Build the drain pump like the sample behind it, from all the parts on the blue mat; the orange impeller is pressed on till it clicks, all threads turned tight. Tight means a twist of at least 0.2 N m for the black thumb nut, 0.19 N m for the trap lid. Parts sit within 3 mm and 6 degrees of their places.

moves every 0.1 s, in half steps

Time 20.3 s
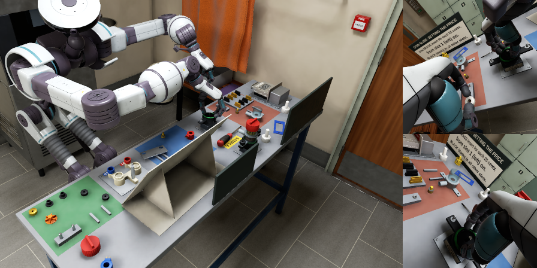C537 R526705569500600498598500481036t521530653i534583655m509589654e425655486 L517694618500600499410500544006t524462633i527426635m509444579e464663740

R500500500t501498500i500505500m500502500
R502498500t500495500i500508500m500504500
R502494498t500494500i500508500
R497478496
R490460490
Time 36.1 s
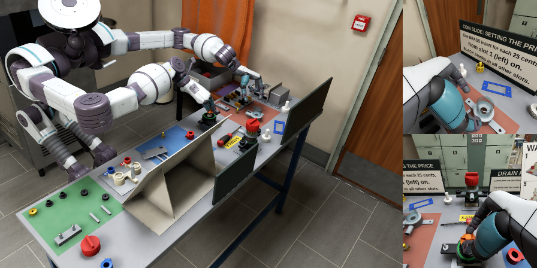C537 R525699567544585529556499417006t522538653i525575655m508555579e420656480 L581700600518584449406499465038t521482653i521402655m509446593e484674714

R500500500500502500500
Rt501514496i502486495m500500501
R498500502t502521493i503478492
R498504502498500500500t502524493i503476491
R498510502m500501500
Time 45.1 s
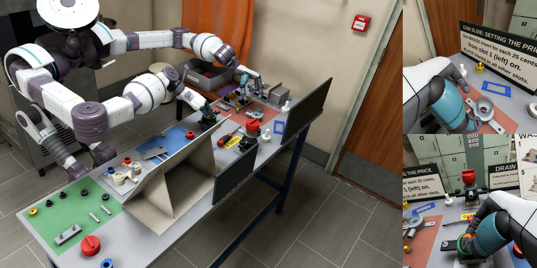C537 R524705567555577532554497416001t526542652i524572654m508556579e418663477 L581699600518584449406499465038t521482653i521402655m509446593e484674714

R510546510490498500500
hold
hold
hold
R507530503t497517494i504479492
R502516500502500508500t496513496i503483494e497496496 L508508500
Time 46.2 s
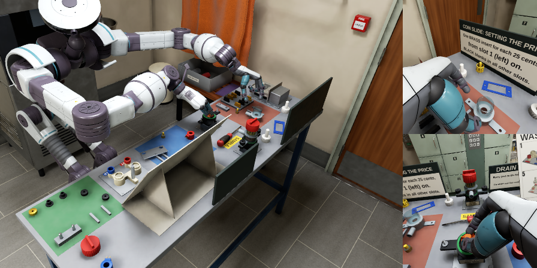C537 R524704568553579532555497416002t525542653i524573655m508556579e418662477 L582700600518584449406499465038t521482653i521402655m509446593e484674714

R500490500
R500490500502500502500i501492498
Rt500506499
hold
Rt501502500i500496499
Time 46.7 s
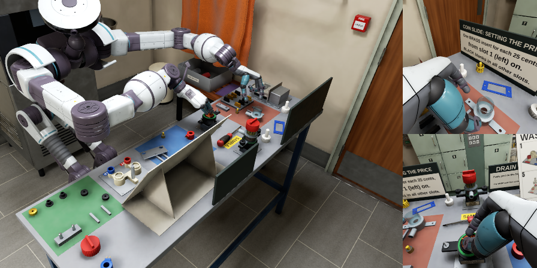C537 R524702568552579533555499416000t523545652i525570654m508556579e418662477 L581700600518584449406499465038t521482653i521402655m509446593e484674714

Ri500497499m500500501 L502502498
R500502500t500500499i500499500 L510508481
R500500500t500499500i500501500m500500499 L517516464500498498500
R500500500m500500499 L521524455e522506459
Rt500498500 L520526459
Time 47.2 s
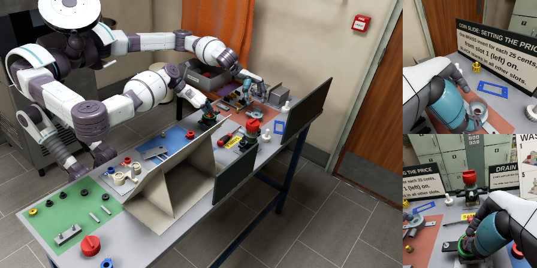C537 R524702568552579533555499416000t524545652i524571655m509556579e418662477 L585703594519584449407499464038t521482653i521402655m509446593e487675709

R500498500i500501500 L513524475
Rt500496500i500504500 L504528491
Rt499492501i499510500m500498503 L500528500
Rt498488501i498513500m500500505 L498528500t500499500i500502500
Rt499486501i498513500m500499510 L500520500t500495500i500505500
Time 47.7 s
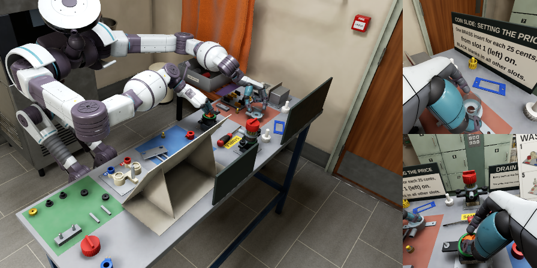C537 R524702568552579533555499416010t523537653i524579655m509555581e418661477 L586710591519584449407500464038t521482653i521403655m509446593e488678706

R500496498t499488501i498511500m500501506 Li500505500
R500482498t499493500m500501505e498484498 Lt500496500i501506500
R499464496m500500503e498474500 Lt500496500i501506500
R496440489498504502500m500500503e496462499 Lt500496500i501506500
R493424477499506504500e491452498 Lt500496500i500506500
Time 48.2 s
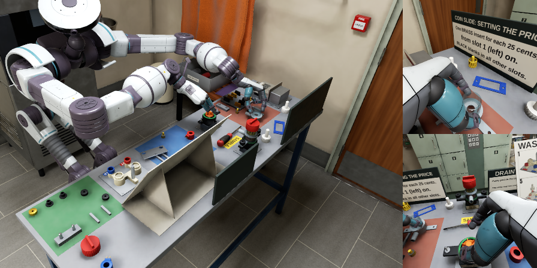C537 R524697567552579533554499416026t521526653i522590655m509555589e417657476 L586711591519584449407500464028t521477653i522410655m509446593e488679706

R492408463497510505500m500500502e484444491 L500500500t500496500i500506500
R489402447495512507500e480438490 Lt500498499i500503499
R487400439495514507500e476436491 Lt501494499i501506499m500500497
R486400435495516507500m500499502e474436491 Lt501493499i501508498m500501496
R486406435496516509500e476444495 L500496500
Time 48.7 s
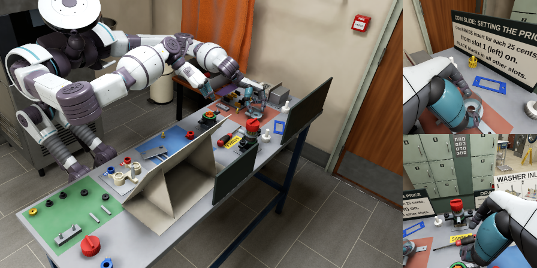C537 R520670552551583524544499410027t521526653i522591655m509555592e411641474 L586711591519584449407500464025t522475653i522414655m509446590e488679706

R486402435496516509500e474442495 L500486500t500491499i501508499m500500496
R487408437496514509500e477450497 L500480500m500500496
R488414443495512507500e480452500 L500474500m500500496
R491434457497508505500e482462500 L500470500m500500496
R493452469498506502500 L500470500
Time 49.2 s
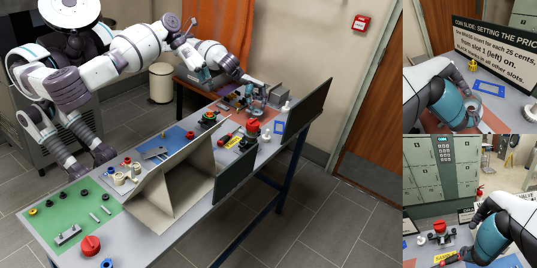C537 R517647537548586516533499406026t521526653i522591655m509554593e405628473 L586705591519584449407500464024t521474653i522413655m509446584e488677705

R496478482 L500480500t501492499i501509498m500500496
R501492494
L500500500m500499497
hold
L496496501
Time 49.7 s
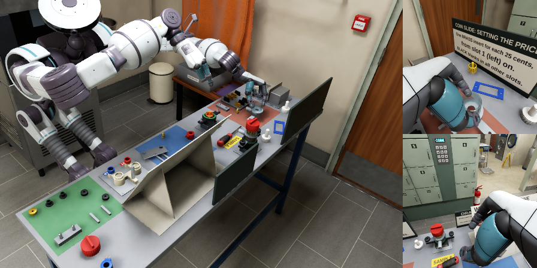C537 R517644535547587515532499405026t521526653i522591655m509554593e405627473 L586703591519584449407500464025t521475653i522414655m509445580e489676705

L485480495m500499499
L467464489e500482502
L436458479e498478509
L410462470502502500500
L397466466
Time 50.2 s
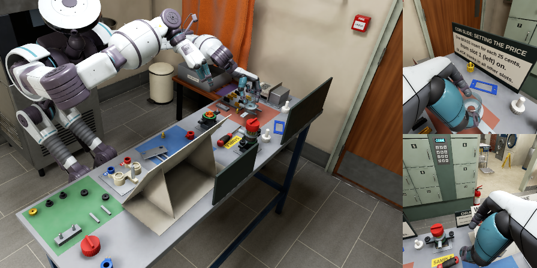C537 R517644535547587515532499405026t521526653i522591655m509554593e405627473 L574695587519584449406500465025t521475653i522414655m509444579e488673707

L395466465500502502500
L394466463500502502500e503486495
L394466461502504502500e506482491
L392464463e509482484
L392466463e512486479
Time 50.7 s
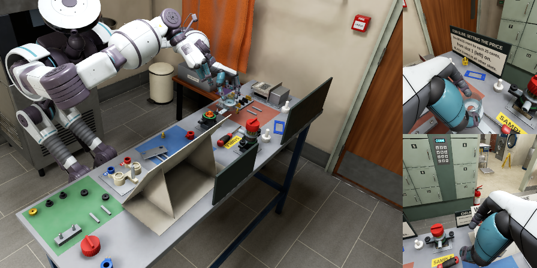C537 R517644535547587515532499405026t521526653i522591655m509554593e405627473 L546686577519585450406501466025t521475653i522414655m509444579e489669705

L398470464500502502500e513486475
L407482466e514486468
L436506477
L465526487
L487526495500502502500
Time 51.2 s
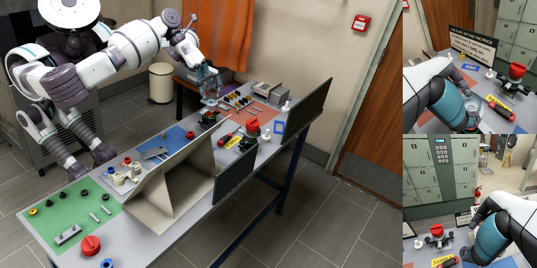C537 R516644535547587515532499405026t521526653i522591655m509554593e405627473 L526685570518585450406501467025t521475653i522414655m509444579e492668700

L498512498500502502500
hold
hold
L498504502500502500500t501489498i501510498
L500510502498502500500t501483497i502515497m500500501
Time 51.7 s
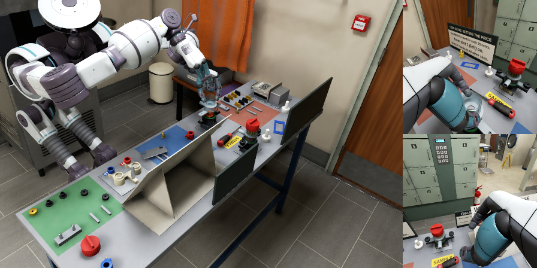C537 R517644535547587515532499405026t521526653i522591655m509554593e405627473 L526686570517585450405500468025t521475653i522414655m509444579e491669700

L500512502t502480496i503519495
L500510500t502479496i503520495
L500512500m500500499
L500516500
L500520500
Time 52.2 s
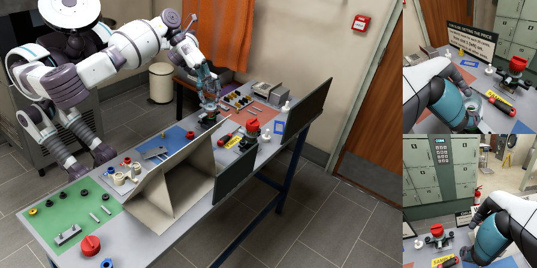C537 R517644535547587515532499405026t521526653i522591655m509554593e405627473 L526690570517585449405500468024t521474653i522414655m509444579e491671701

L500520500
L500518500
L500516500
L498516500
L498518500
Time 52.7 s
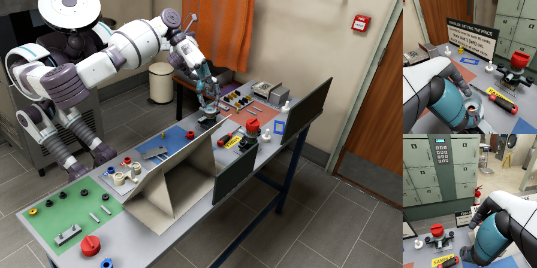C537 R517644535547587515532499405026t521526653i522591655m509554593e405627473 L526694570517584449405500468024t521474653i522414655m509444579e490673702

R500500500 L500514500
hold
L502512500
hold
R497502496t500501500i500499500
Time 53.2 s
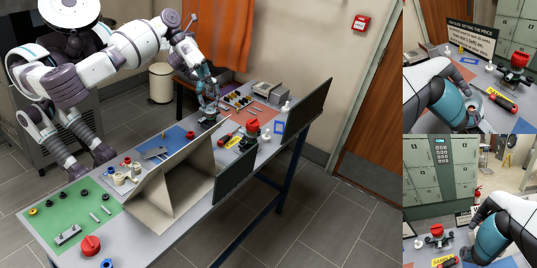C537 R516644535547587515532499405026t521526653i522591655m509554593e405627473 L526695570517584449405500468024t523474653i523414655m509444579e490674702

R480512482500498502500t500504500i500496500 L500504500
R456526464500496502500t500502500i500497500m500500499 L498500500t499485497i502515497
R431538445500492500500t500500501i500499500m500501500e427530436 L498498498500500500500t500495499i501505499e500492502
R414544432500490500500t500502500i500498500e407536427 Lt501500500i500499500
R407546426500490502500t500502500i500497500m500501500e392542424 L498498500t501501500
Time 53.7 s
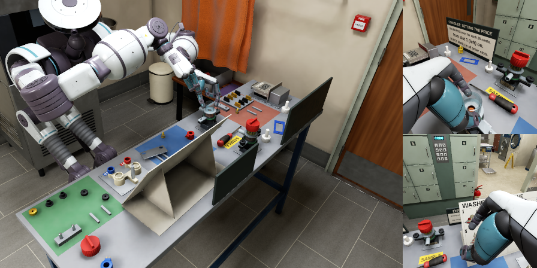C537 R503651524546587517536499407023t521527653i522588655m509554593e390633461 L525695570517584449405500469026t522475653i523413655m509444579e490673702

R407546426500488502500t500501500i500499500e385546430 L500498500
R407548426500488502500t500502500i500498500e374546434 Lt501501500i500500499
R405548426500488502500t500501500i500500501e367550442 L500494500t500503500i499498500
R405548426500486502500i500499500m500499500e362546453 L499478496t500507500i499492500m500501504
R407548426500486502500i500500499e355550461 L498460490t499497500i499500500m499501514
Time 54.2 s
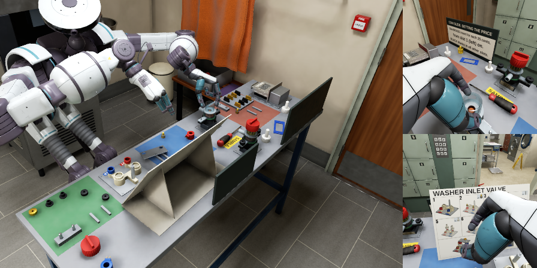C537 R478664505544587522547499411020t522530653i522586655m509555593e357645444 L525693570517584449405500469031t523478653i522409655m509445579e491672702

R407546426500486502500i500500499e349544472 L497440468502502500500t499493500i500504500
R405550426500484502500i500501500 L492432442502506500500t499493500
R406548424500484502500 L482432414502510500500t499498500i500501500
R406550424500486502500 L470446396502512502500t500492499i501508499m500500499e532470397
R407548426500486502500 L462458385502512500500t500499500i500502500m500500501e529470386
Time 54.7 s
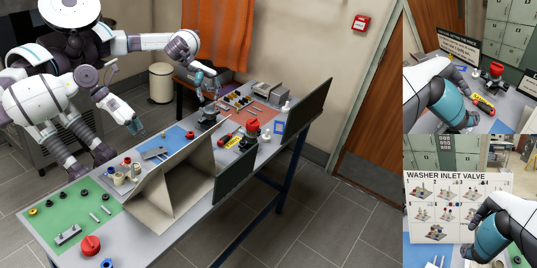C537 R453677485539588527558499419020t522530653i523587655m509554593e316657441 L521677553513585449403500475022t521472653i522413655m508446592e497665684

R407548426500486500500 L453470385502514500500t500497499i500504499e522474391
R407548426500486500500 L447480384502518500500t500501500i500498500e516484392
R407546427500486500500 L442484388500518500500e510488394
R407550427500486502500 L436500391502520502500e505492397
R407550426500488502500 L434502391502520500500e500490402
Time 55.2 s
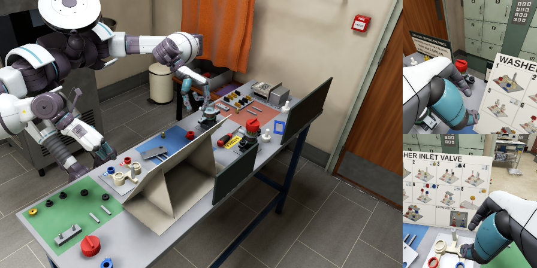C537 R429690466535588532568499427020t522530653i523586655m509554593e278664452 L507672523504586449400499490020t521470653i523414654m508446593e501660655

R407550427500488500500e394510561 L429506394502522500500e496496405
R408554429500490500500 L424514399502522500500e492502406
R414556432500492500500 L422518402500522500500e489504410
R424560438500492500500 L419520405500522500500e485504411
R446558456 L416530409500522502500e485514417
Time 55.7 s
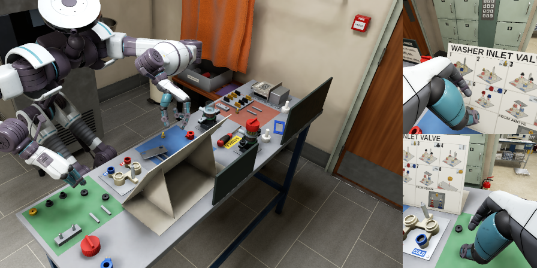C537 R406704448532588535575499433020t522530653i523586655m509554593e255666467 L486676496495587452401500510020t521470653i523414655m508446593e499660630

R468548474 L412532412500522500500e481514418
R488528490 L413538418500520500500e477514419
L410540423500520500500e476518425
L408548429500520502500e475526430
R500500500 L404552432500520502500e471528428
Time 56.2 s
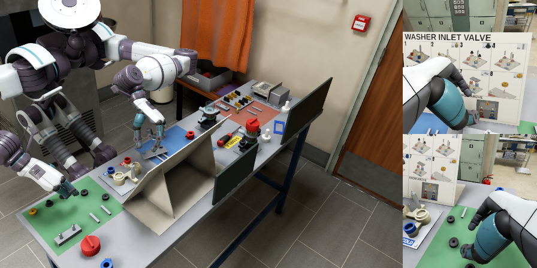C537 R401711445531588535575499434020t522530653i523586655m509554593e252666469 L462686474485588455404499529020t521470653i523414655m508446593e493664609

R500500500500498500500 L403558439500518500500e470530433
L405564446498516500500e468534437
L411572457498516500500e473538450
L419572466500514500500
L443566481500508500500
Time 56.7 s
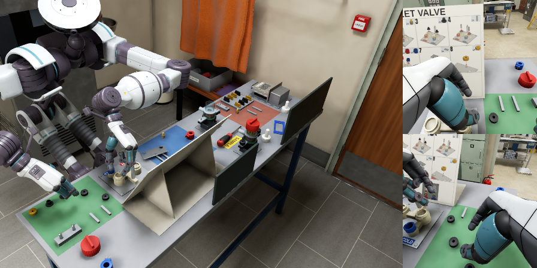C537 R401711445531588535576500435020t522530653i523586655m509554593e252666469 L438703461479588458409499543020t521470653i523414655m508446593e485673593

L467552490498504500500
L487532499
hold
hold
hold
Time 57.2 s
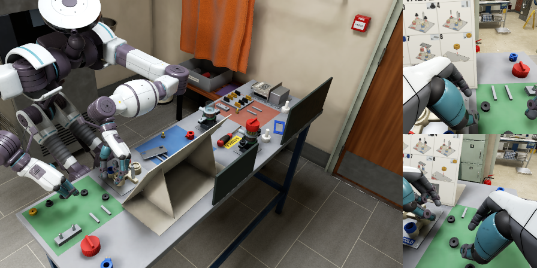C537 R401711445531588535576499435020t522530653i523586655m509554593e252666469 L433711460478588457410499544020t521470653i523414655m508446593e483678591

R511510514 L494510483e491498486
R524522528 L487520466502500500500e482498471
R531530532500502500500 L483528457e478486464
R529532531 L485530458e481474467
R519528523 L492528471e487482478
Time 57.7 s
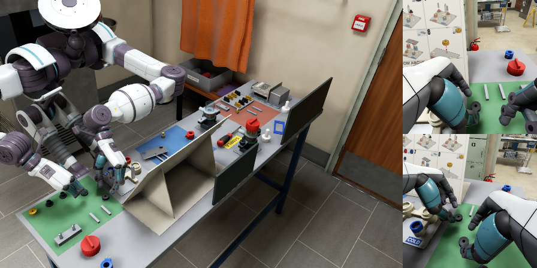C537 R407716451531588535575500434020t522530653i523586655m509554593e256666466 L430716452478588458410499544020t521470653i523414655m508446593e479675584

R509528512 L495526487e494504493
R503526505 L498526498e498514500
R500524502t500501500i500499500 L500524500t500499500i500501500e501514504
R498518500t500504500i500495500 L500518500t500495500i500504500
R500510498
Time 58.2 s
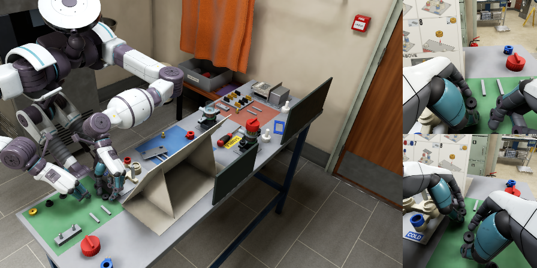C537 R408723453531588535575500434018t522531653i523585655m509554592e257665466 L430722450478588458410499544018t522469653i523415655m508446593e478677583

Rt499504500i500495500 Li500504500
Rt499504500i500495500 L502504500t499496500i500504500
Rt499504500i501495500 Li500504500
Rt499504500i501495500 Lt499496500i500504500
Rt499505500i500497500 Lt499495500i500502500
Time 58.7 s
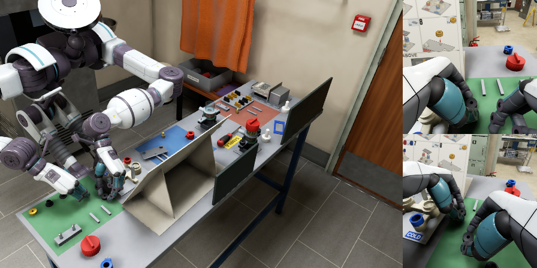C537 R408723453531588535575500434011t522535654i524578655m509554592e257665465 L430722450478588458410499544011t522465653i523420655m508446593e478677583

Rt499503499i500497499 L502502498t499497499m500500499
R502498500t500507498i501494498m500500497 L502498498t500494498i501505498m500500497
R502490500t499508498i501493498m500499496 L502492498t500493498i501507498m500501496
R500480500t500507498 L500480500t500495499i501506499m500500496
R498472500t500504499i500496499m500500496 L498472502t500497500i500503500m500500496
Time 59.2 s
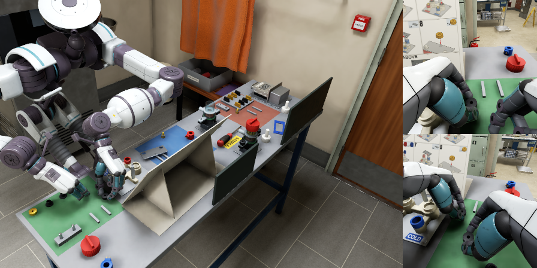C537 R408721452531588535575500434009t521536653i524577655m509554589e257665466 L430721450478588458410499544009t522463653i523421654m508446590e478676583

R498468500t501503499m500500496 L498468502m500500496
R500470500 L500470500m500500497e502478500
R502482500m500501498 L502480498
hold
L500500500
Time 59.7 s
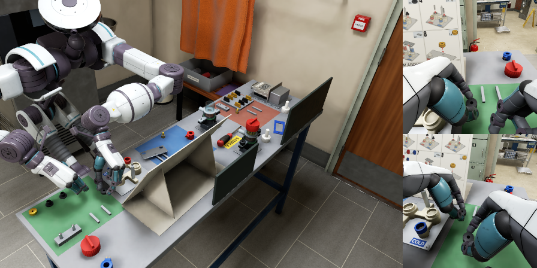C537 R408715453531588535575499434010t522536653i523577655m509554585e256665466 L430714450478588458410499544010t522464654i523421655m508446585e478673583

R500500500
L502496502
L516476507
L532450516
L554430532500498500500e529462541
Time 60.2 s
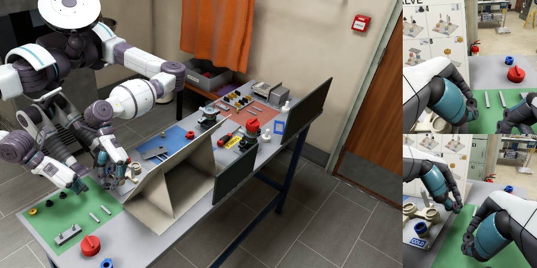C537 R408715452531588535575499434010t522536653i523577655m509555585e256665466 L434707452478588458410499544010t522464654i523421655m508446585e480671585

L569422547e536454556
L579418557500496500500e541454569
L583422562500496500500e540460575
L581426565500494500500e539468580
R502496502 L582432569500494502500t501495499i501504499m500500499e536472582
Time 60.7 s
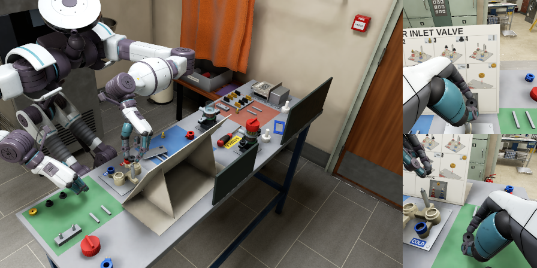C537 R408715453531588535575499434010t522536653i523577655m509555585e256665466 L455687468480588456408499540010t522464654i523421655m508446585e490660603

R513478514 L581436573500494502500t501496499e532470585
R530458528500498502500t502504499m500500501 L582438579500494500500t501495499e529472588
R554452552498494502500 L581444583500492500500t500497499i500503499e528482592
R574454568500494500500 L581450585498492500500e524486595
R584460580500492500500 L582456587498492500500t500496499i500504499e520488598
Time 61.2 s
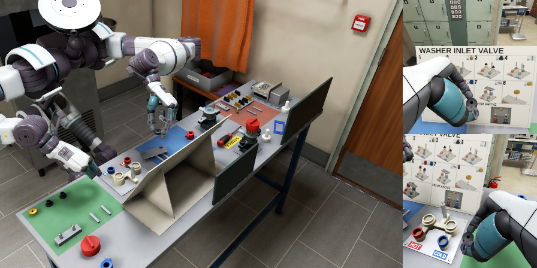C537 R420705465530588536577500436010t523536653i523577655m509555585e266666459 L476672490483587454406500534010t522464653i523421655m508446584e498654627

R589462582500492500500t500505499m500500499e597492445 L580458589500490500500t500496499i500503499e514486597
R589468585500490500500t500506499i500495499m500500498 L577462594500490500500e510488598
R589470585500490500500t500505499 L575468597500492500500e507494601
R587478586500490500500t501506499m500500498 L576480599500490500500m500500501e503502604
R591476585500490498500t501504500i501495499e625488462 L576482601500490500500e499504600
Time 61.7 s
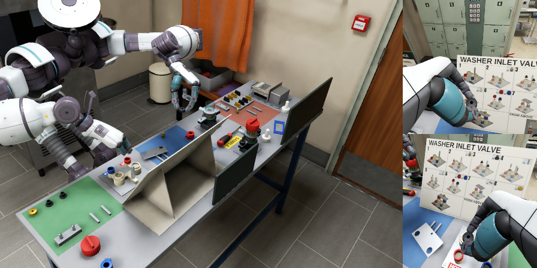C537 R444696487526589538583500444009t523536653i523578655m509555583e294662445 L497663515487587452403500526010t522463653i523421655m508446585e500652654

R591480585500490500500e630494467 L575490603500490500500e495508603
R589484585500490500500m500500501e634496474 L573500603502492502500e491512602
R591480585500488498500t500504499i500496499e634486484 L571500604502492502500e486512599
R590486587500488500500m500500502e635486492 L569514606502492500500e482522600
R589486585500490500500e635486500 L567526606502492500500e477524603
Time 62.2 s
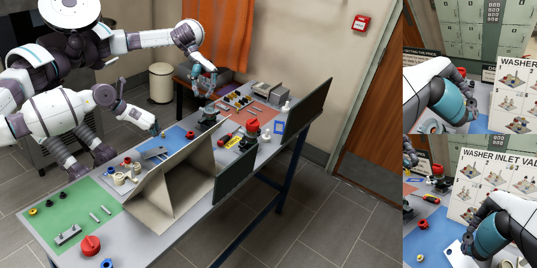C537 R467692510522589540588500452010t523536653i523577655m509555584e330660440 L516664543491587451402500518010t522463653i523421655m508446585e497656681

R589488585500490500500e633488509 L563536605502492502500e472524602
R592492587502490498500e630490516 L558546602502492502500e468524592
R592494587500490498500e630492524 L555556597502492500500e465526589
R589496585500490498500e625490531 L550570592502494500500
R589500585500490500500t501506499i501495499m500500499e625494539 L545580587502494500500
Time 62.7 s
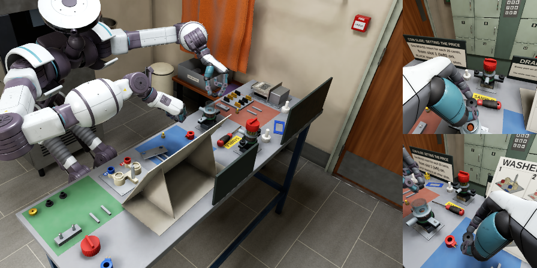C537 R491690533518589542592500461010t523536653i523577655m509555585e365657445 L531679569494588452401499512010t522463653i523421655m508446585e489663706

R591506585500492500500i501494498m500500498e620496544 L536590576502494500500
R589510585500492498500t501507498i501493498m500501497e615502550 L529590561502494500500
R584520580502494498500t501508498m500501497e602510550 L518578539
R576532572502496498500i501493498m500501497e590518549 L508562521500498500500
R553538548e558520533 L501532506
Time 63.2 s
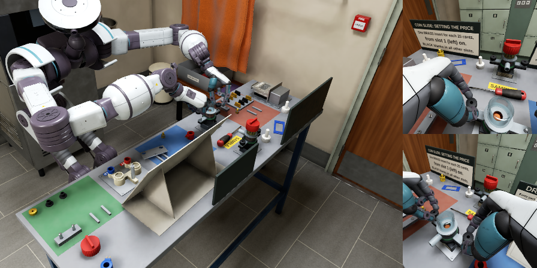C537 R511694553515589543594500467010t523536653i524577655m509556581e394658458 L537698581496588453400499508010t522463653i523421655m508446585e481670719

R528542525500498498500m500500498e530522518
R509528506
Rt500505499i500495499 L498498498
Rt500503499i500497499m500499502
Rm500499504
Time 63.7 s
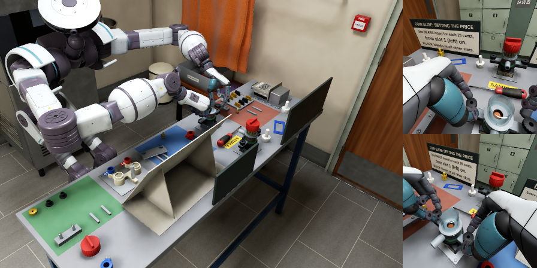C537 R515700556515589543595500468010t523536653i523578655m509555579e398661460 L536699581496588453400499508010t522463653i523421655m508446585e481671719

Rm500499504
Rm500500503
R500502498t501506499i501494499 Lt501495499i501506499m500500499
R498508498502502498500i501493499m500500499 L496500503498498500500t501494499m500500497
R498512498t501507499m500501498 L497502505
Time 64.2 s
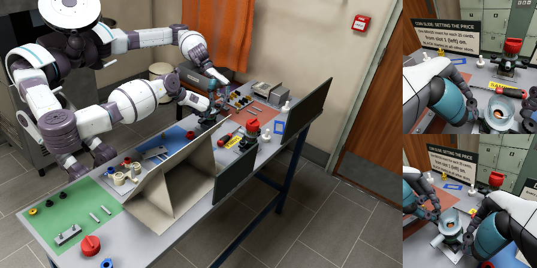C537 R515701556516589544594499467009t523536653i524577655m509555583e398661460 L536699581496588452400499507009t523463653i523421655m508446583e481671720

R500512498t500506499m500501497 L499504504i501506499m500499497
R502508498 L500506500m500499497
R504508497 L500510500
L502510498
R500502498 L504508497
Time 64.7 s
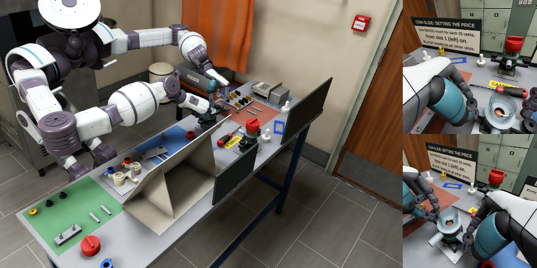C537 R515703556516588544594499467010t522535653i524577655m509556581e398663460 L536701581496588452400499507010t523463653i524421655m508445580e480671720

R495498497 L501504496
R494498499 L497502496
R495500503t501508498i501492497m500500499 L496500499
R497500505t501509498i501490497 L494500501
R499498506t501510497i502488496m500500498 L495498503
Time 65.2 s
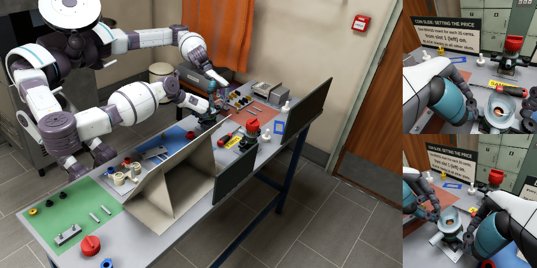C537 R515703556517588544594499467009t522537653i523578655m509556580e398663460 L536702581496588452400499507009t523463653i524421655m508445580e480672720

R501498506t501510497i502486496 L497498505
R503498504t501512497i502485496 L499500506t501493498i501509497m500500499
R504498501t502513497 L501500506t501492498i501510497
R502498500i502486496 L503500504t501491498i501511497
R498500498 L504498499t500489497i501513497
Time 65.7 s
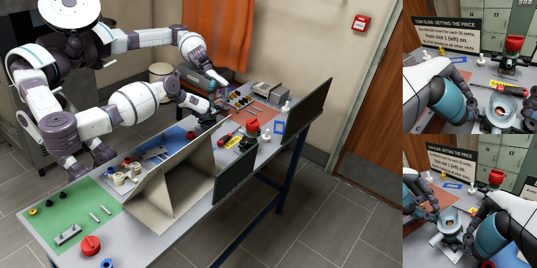C537 R515703556516588544594499467009t522536653i524576655m509556579e398663460 L536702582496588452400499507009t524462653i523421655m509445579e480672721

R498502500 Lt500488496i502514496
R498504500t502512497i502489497 L500500498t500489497i502512497
R496506501500512500500t501508498i501493498e502494502 L498502498t500493498i501507498m500499499
R495506503500532502500t501509498i501491498 L498504498t500494499i501506499
R495504505500546502500t501510498i501489497 L500506500500512500500m501500500
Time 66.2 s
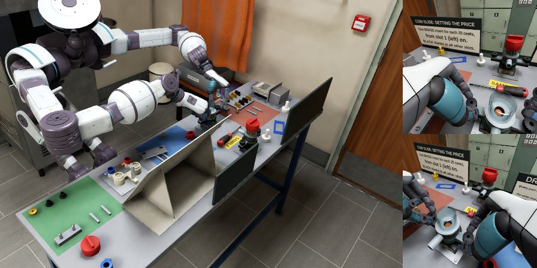C537 R515703556522588541588499453009t523537653i523578655m509556579e399663461 L536702581496588452400499508010t523462653i523421655m509444578e480672720

R495504505498552500500t501511497i502487496 L504504499500532500500i501506498m500501501
R495504505498554500500t501512497i502486496e546490535 L506502501500546500500i501508498
R495504507498554500500t501514496i502486495 L506504499500552500500t500492498i501509497
R495502507498554502500 L506504499500554502500t499491497i501510497
R497504507498554502500e558488551 L505504497500554502500t500490497i502512497e508500488
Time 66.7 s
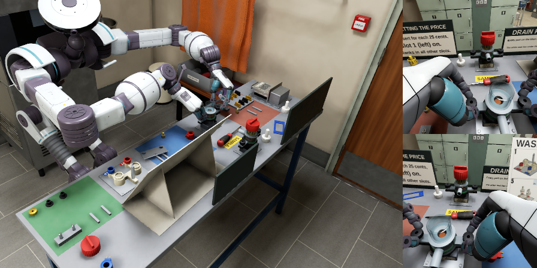C537 R514703556539588527557500418009t522537653i524577655m509556579e410662469 L537702581477588458412500548009t523462653i523421655m509445579e479672722

R499500504498542502500 L505502497498554500500t500489497i502513497m500499499
R498496502498522500500 L505502495498554500500t500487497i502514496
R500492500 L503500495498542500500
R500488500t503509498i502490497 L502496498500522500500
Rt503510498i501489497 L498492500
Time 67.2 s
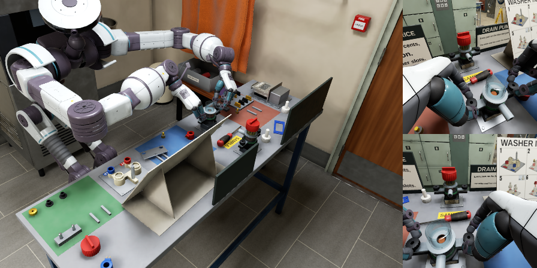C537 R514703557542588520545499411009t521537653i524577655m509556579e416660475 L537702581465588467433501574009t523462653i523422655m509444578e483674716

Rt504512497i502487496 L498488500t500491498i502509498
R498490500t504514496i502486496 L498488500t500492498i501508498
Lt501491497i501510497
Lt501489497i501511497
Rt502509498i501492498 Lt502488496i502513496
